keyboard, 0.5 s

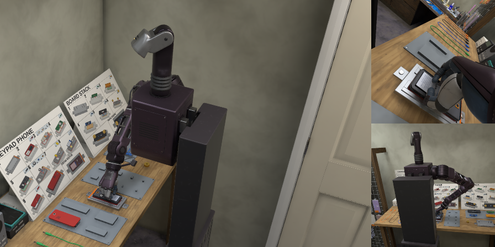R -193 1200 1308, 8 100 -3, -33 0 -94, 5, tips 15 26 89, 15 51 90, 5 36 62, -8 34 55, -18 33 50. Base. Camera 2077, 5 53 85, 100 -9 0

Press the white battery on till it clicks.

> f9 s1 z7 thumb 0 -1 2 index -1 3 1
